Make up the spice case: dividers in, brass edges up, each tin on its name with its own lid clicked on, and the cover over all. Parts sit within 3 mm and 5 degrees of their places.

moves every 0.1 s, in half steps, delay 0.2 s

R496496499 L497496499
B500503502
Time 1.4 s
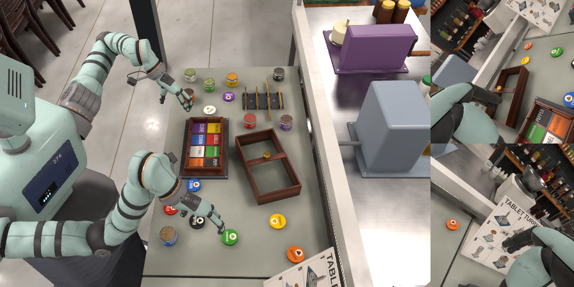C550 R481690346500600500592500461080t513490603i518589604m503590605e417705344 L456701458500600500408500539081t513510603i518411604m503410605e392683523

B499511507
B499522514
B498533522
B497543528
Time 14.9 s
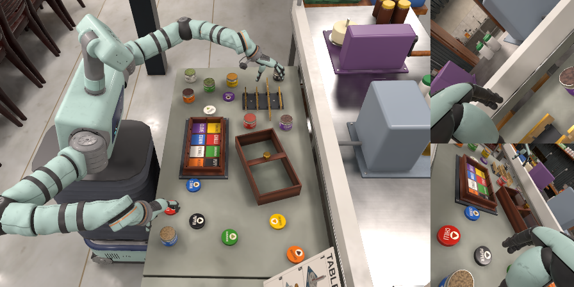C550 R448732370500600500573500568080t513490603i518589604m504590605e359683350 L544732524511599500401511504081t513510603i520411604m506410605e458701573

hold
hold
hold
Ri501500500m501500500
Ri502500500
Rm502500500
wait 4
L501498502t500496501i500507501m500504500
L503506503t500491501i500513501m500510500
L503532501t500489501i500514501m500512500
L501560502t500487500i500512500m500512500
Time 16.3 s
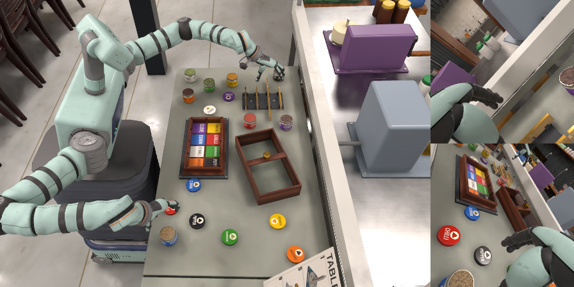C550 R447732370500600500573500568080t513490603i520589604m506590605e359683350 L544733524511599500401511504081t513508604i520415605m505412605e458702573

L501578502t500489500i500511500m500512500
L499582503497502499500t500489500i500511500m500512500
L496570501t500487500i500511500m500512500
L496552501500500500500t500488500i500505500m500511500
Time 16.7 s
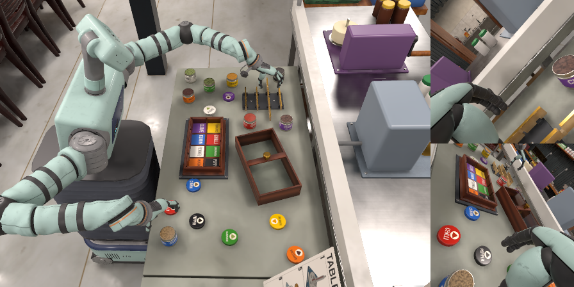C550 R448732370500600500573500568080t513490603i520589604m506590605e359683350 L545747524511599500401511504052t513494605i520431606m505428605e458710573

L498526501t500491500i500505500m500505500
Lt500497500m500504500
Lt500501500i500502500m500501500
Lt500494499i500505499m500505499
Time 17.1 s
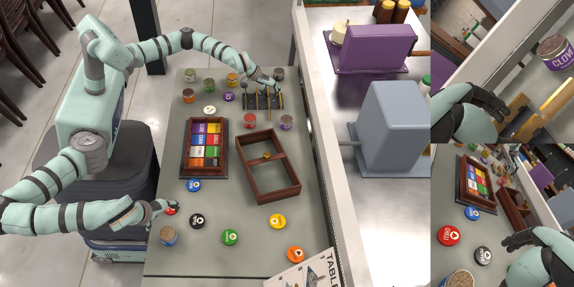C550 R448732370500600500573500568080t513490603i520589604m506590605e359683350 L545757524511599499401511505030t513482605i520439606m505439605e458713573

Lt500498500i500501500m500501500
Lt500495499i500502499m500502499
L498500501t500499500i500502500m500502500
L499512503t500496500i500505500m500504500
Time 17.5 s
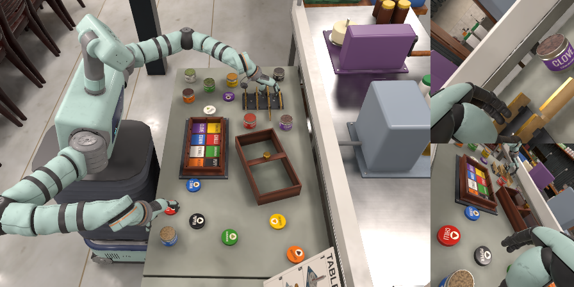C550 R448732370500600500573500568080t513490603i520589604m506590605e359683350 L545757524511599499401511505024t513479604i520443605m505442605e458713573

L501524504500498500500i500503501
L501530504t500497500i500504500m500504500
L499526503t500496500i500505500m500504500
L498514501i500506499m500504500
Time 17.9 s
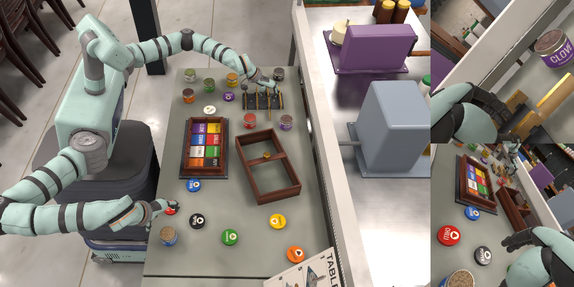C550 R447732370500600500573500568080t513490603i520589604m506590605e359683350 L545761525511599499401511504018t513476604i520446606m505445605e458716573

L498502501t500496500i500505500m500504500
Lt500496500i500505500m500504500
Lt500496500i500504500m500504500
Lt499496500i500505500m500505500
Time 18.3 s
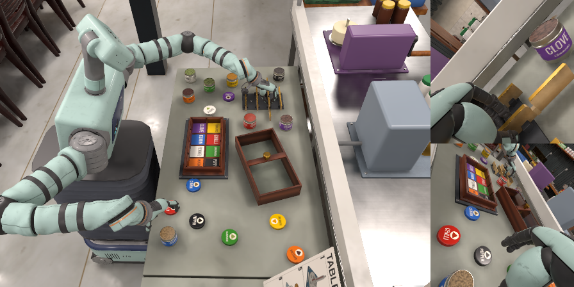C550 R448732370500600500573500568080t513490603i520589604m506590605e359683350 L545764525511599499401511504008t513472604i520452605m505450605e458717572

Lt499499500m500505500
Lt500501500i500500499m500505500
L498496501t501492498i499505498m500502499
L498482501t502478491i497510496m499507496
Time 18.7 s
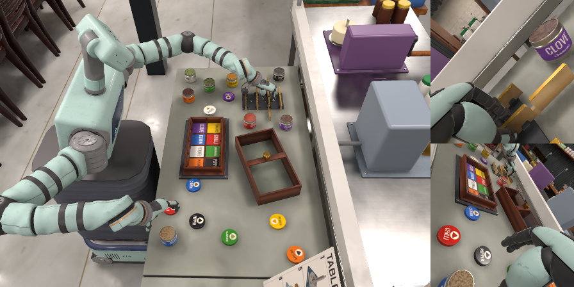C550 R447732370500600500573500568080t513490603i520589604m506590605e359683350 L545764525511599499401511504003t513470605i520455606m505455605e458717572

L496466499t504467483i496515493m499512492
L487456494t505466480i495518491m498514490
L475452483t505467481i495519491m499515490
L455452463e499472504
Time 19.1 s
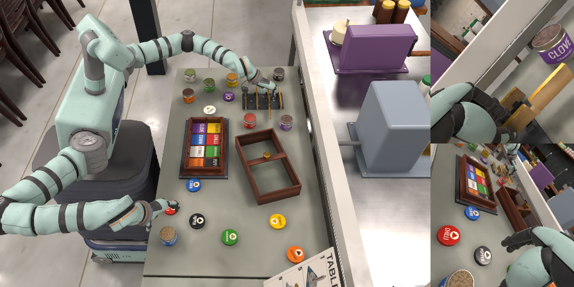C550 R448732370500600500573500568080t513490603i520589604m506590605e359683350 L545759524511599499401511504000t512467604i520456606m503456605e458714573

L436454444
L421460432
L415468426
L412474425
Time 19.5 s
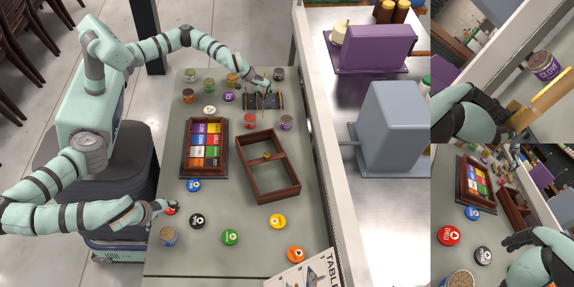C550 R448732370500600500573500568080t513490603i520589604m506590605e359684350 L534750515512599499401512504000t512468604i520457606m506456605e458709574

L412478423
L409484422
L409488422
L409490422
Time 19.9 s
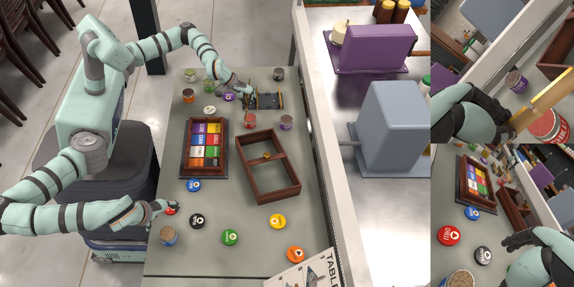C550 R448732370500600500573500568080t513490603i520589604m506590605e359684350 L515745498512599499401512504000t512468604i520457606m506456605e461705569

L409494422
L409500422
L410506423
L416514430
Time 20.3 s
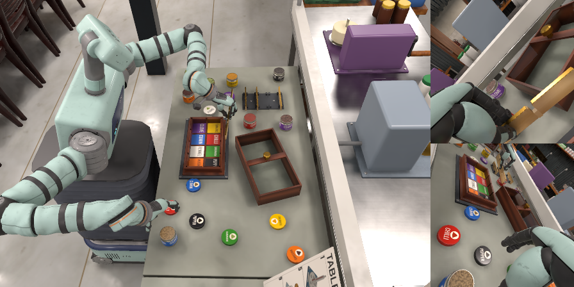C550 R448732370500600500573500568080t513490603i520589604m506590605e359684350 L496744480512599499401512504000t512468604i520457606m506456605e467700554

L425522437
L444528454
L465530474
L483520489
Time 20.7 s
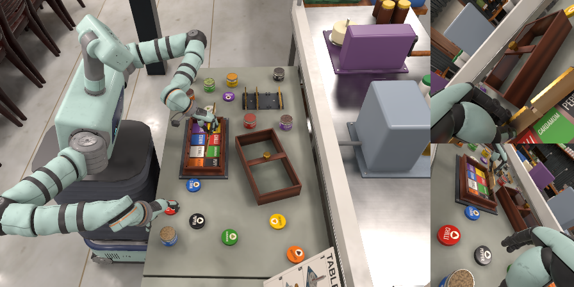C550 R447732370500600500573500568080t513490603i520589604m506590605e359684350 L479748465512599500401512504000t512468604i520457606m506456605e470696536

hold
Lt507467481
L497496503500502500500
hold
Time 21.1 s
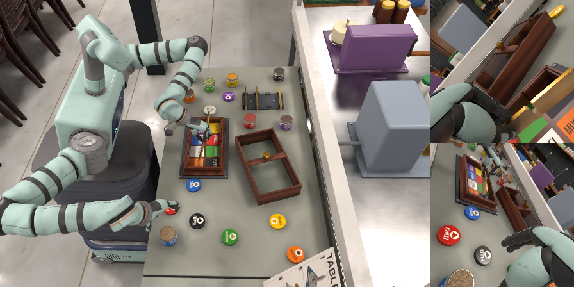C550 R448732370500600500573500568080t513490603i520589604m506590605e359684350 L476752462511599499401511504000t512468604i520457606m506456605e471698533

hold
L501498502500490500500
L501500504500482500500
L499502503500488500500
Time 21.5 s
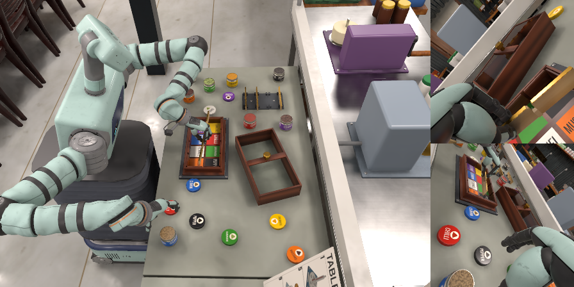C550 R447732370500600500573500568080t513490603i520589604m506590605e359684350 L476752462511599500401511503000t513468604i521457606m506456605e471697533

L498504501500496500500
L499506503
L497508503502500499500
L497508503
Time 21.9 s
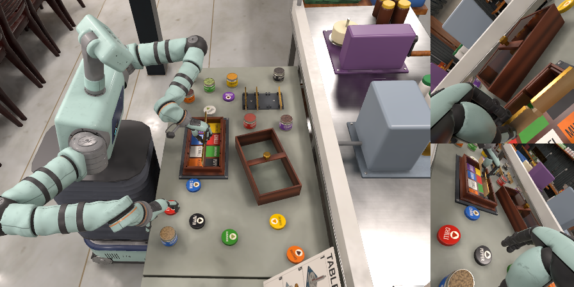C550 R447732370500600500573500568080t513490603i520589604m506590605e359684350 L476754463511599501401511496000t513468604i521457606m506456605e471696531

L498506501
L499504498
L499502496
L497500499496500501500
